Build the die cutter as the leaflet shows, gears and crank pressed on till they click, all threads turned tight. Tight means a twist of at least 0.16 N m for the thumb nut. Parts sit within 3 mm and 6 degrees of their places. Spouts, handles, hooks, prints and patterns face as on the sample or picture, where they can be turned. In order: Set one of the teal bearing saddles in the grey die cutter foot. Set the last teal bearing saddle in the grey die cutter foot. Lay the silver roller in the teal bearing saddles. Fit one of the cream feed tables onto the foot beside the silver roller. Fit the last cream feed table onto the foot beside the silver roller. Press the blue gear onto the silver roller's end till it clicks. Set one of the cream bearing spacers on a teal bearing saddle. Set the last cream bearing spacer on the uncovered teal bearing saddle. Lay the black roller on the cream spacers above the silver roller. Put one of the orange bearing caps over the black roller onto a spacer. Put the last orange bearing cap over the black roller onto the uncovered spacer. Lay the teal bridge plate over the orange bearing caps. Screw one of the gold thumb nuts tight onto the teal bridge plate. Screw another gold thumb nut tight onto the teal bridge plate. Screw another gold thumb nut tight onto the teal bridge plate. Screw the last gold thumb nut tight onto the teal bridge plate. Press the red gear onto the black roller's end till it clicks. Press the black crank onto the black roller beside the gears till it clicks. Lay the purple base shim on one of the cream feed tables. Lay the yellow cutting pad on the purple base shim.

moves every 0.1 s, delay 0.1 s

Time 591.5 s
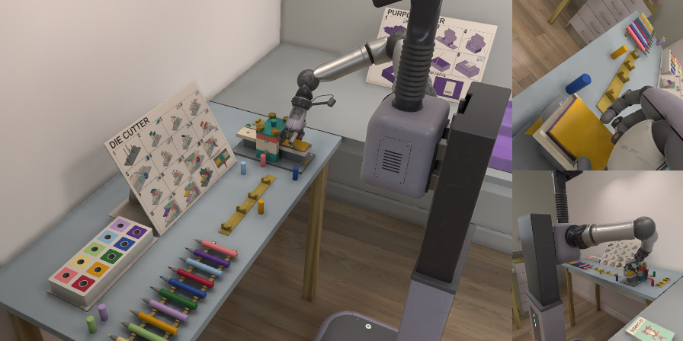C536 R531734608500600500454500411027t513513591i513567591m505538553r492536547e605659627

Rt500496502m500499504r500499504
R500499499t500497501m500498506
Rm500499506r500499505
Rm500500505r500499504
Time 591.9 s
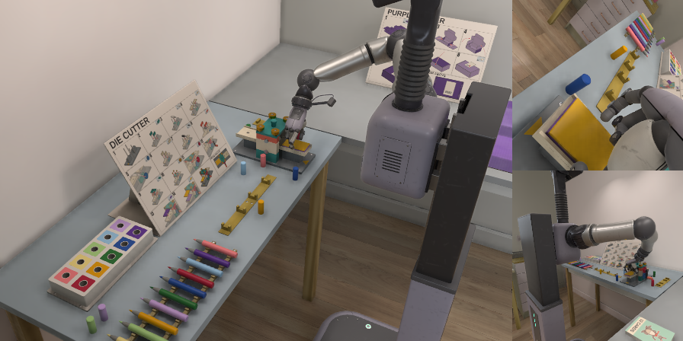C536 R531734608500600500454500411033t513508593i513571593m505537556r492535550e605659627

Rm500500504r500499504
R500494499
R500484499
R503471499500503500500t500495506i500508509
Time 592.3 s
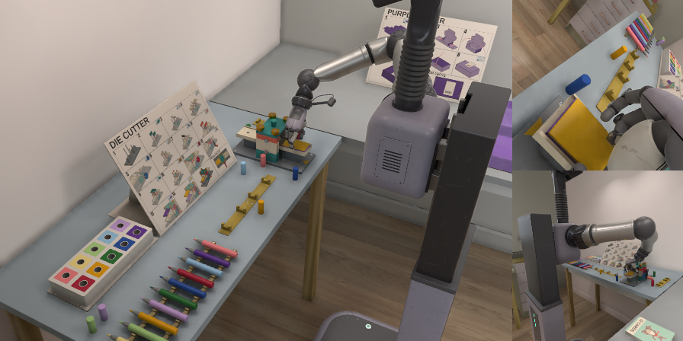C536 R531734608500600500454500411034t513507593i513571593m505536561r492534554e606659627

R509460500500507500500t500491511i499515512
R516453506500514500500t500485510i500512509
R523450516500523500500t501488505
R525452529500530500500t500494501i501502500
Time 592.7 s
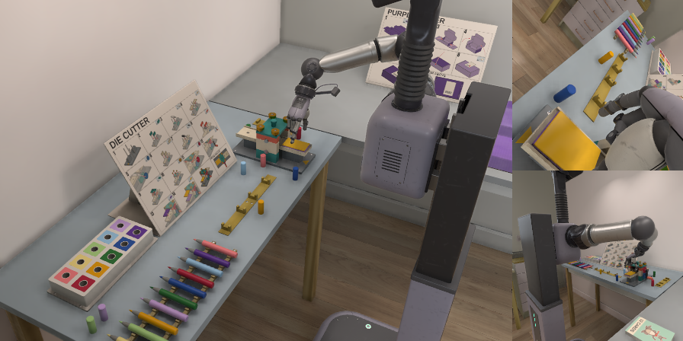C536 R533723608500600500448500415051t513497603i512586605m505536562r492534555e614660625

R525457539500536500500t500498500
R521463544500536500500
R518469542500534500500
R514475535500528499500
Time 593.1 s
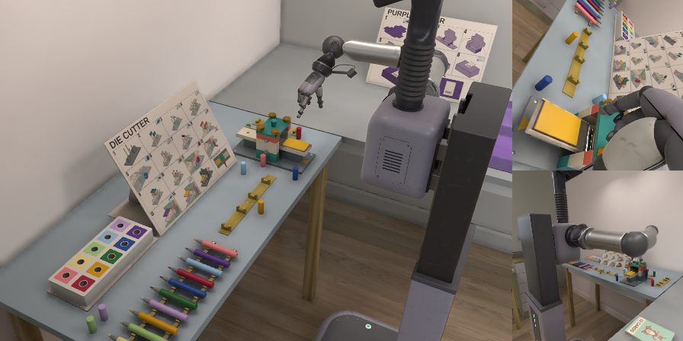C536 R541708620499600500420499440058t513491604i513587605m505536562r492534555e629674620

R511482525500521499500
R507488516500513499500
hold
hold
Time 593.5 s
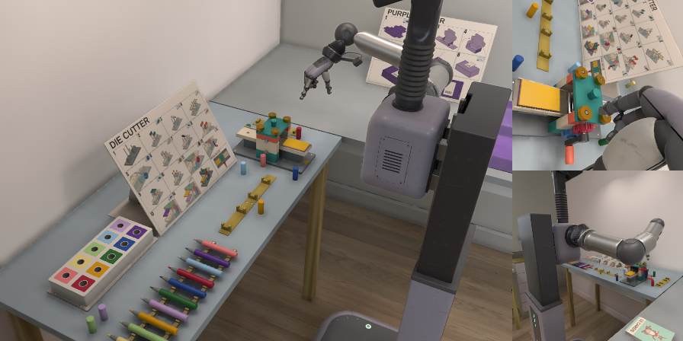C536 R545701630500600500407500464058t513491604i513587605m505536562r492534555e632679617

hold
R499500499501500500500
hold
hold
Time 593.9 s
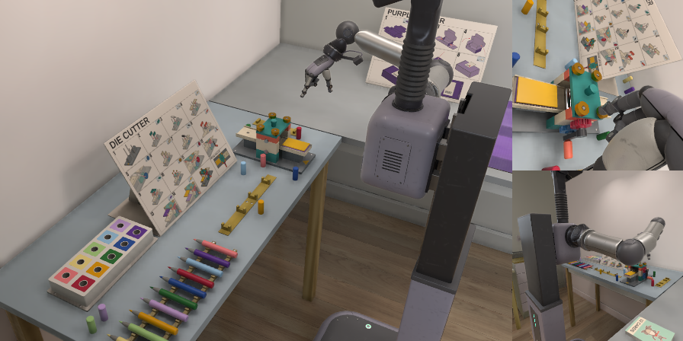C536 R546700631500600500406500465058t513491604i513587605m505536562r492534555e632679617

hold
hold
hold
hold
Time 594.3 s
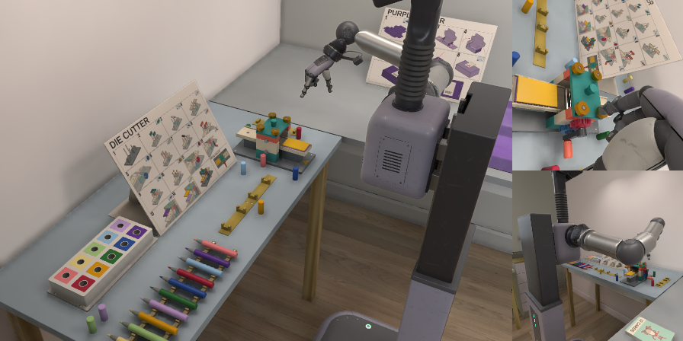C536 R546700631500600500406500465058t513491604i513587605m505536562r492534555e632679617

hold
hold
hold
hold
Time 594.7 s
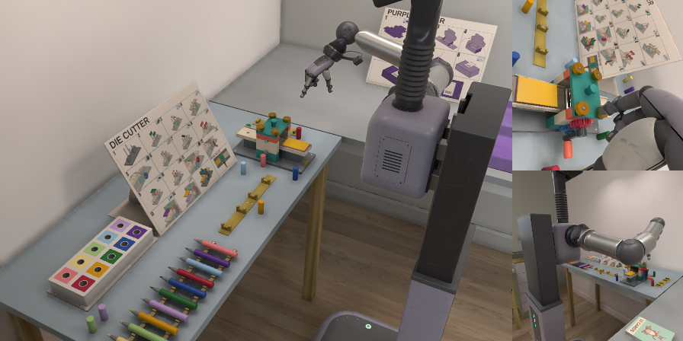C536 R546700631500600500406500465058t513491604i513587605m505536562r492534555e632679617

done
